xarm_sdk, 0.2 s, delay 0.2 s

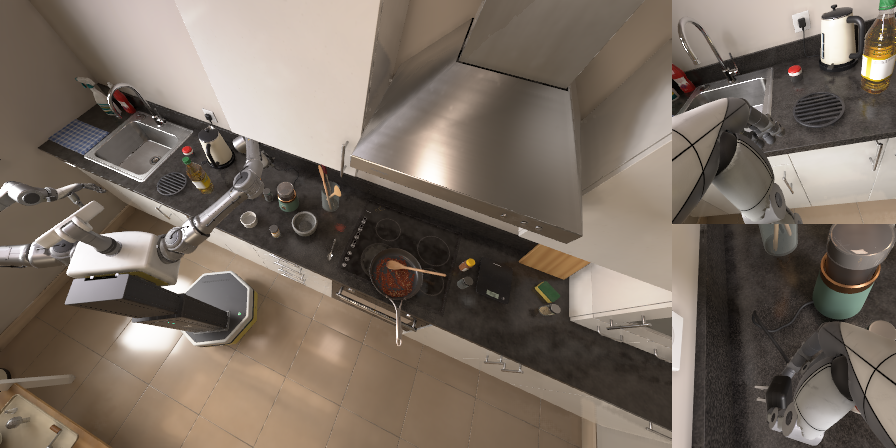R 664 -581 146, 65 -18 -74, -72 -47 -52, 22, tips 15 28 133, 16 84 135, 7 48 68, -12 46 60. L 404 281 224, -8 -30 -95, -97 24 1, 104, tips 9 10 133, 25 -113 135, 7 -112 136, -11 -113 131. Base. Camera -425 -833 1338, 45 -7 -89, -11 -99 2
right.set_servo_cartesian([664.4, -581.2, 146.3, -144.9, -25.7, -73.7])
right.set_gripper_position(184)
right.move_thumb(14.9, 27.8, 132.9)
right.move_index(15.6, 84.5, 135.3)
right.move_middle(7.1, 48.5, 67.7)
right.move_ring(-11.5, 46.2, 60.0)
left.set_servo_cartesian([403.7, 280.9, 224.4, 179.4, -18.0, -103.7])
left.set_gripper_position(850)
left.move_thumb(8.8, 9.9, 132.7)
left.move_index(25.4, -112.8, 134.7)
left.move_middle(6.6, -112.4, 135.6)
left.move_ring(-11.3, -113.1, 131.4)
base.move(0.0, 0.0, 0.0)

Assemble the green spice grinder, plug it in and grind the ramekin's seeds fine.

right.set_servo_cartesian([663.5, -608.5, 166.5, -128.4, -17.9, -74.5])
right.set_gripper_position(62)
right.move_thumb(15.9, 65.8, 116.9)
right.move_index(25.6, 25.5, 106.9)
right.move_middle(7.1, 48.3, 68.0)
right.move_ring(-11.5, 46.0, 60.2)
left.set_servo_cartesian([403.7, 281.0, 224.5, 179.5, -17.9, -103.7])
left.move_index(25.3, -112.9, 134.8)
left.move_middle(6.5, -112.5, 135.6)
left.move_ring(-11.3, -113.3, 131.4)
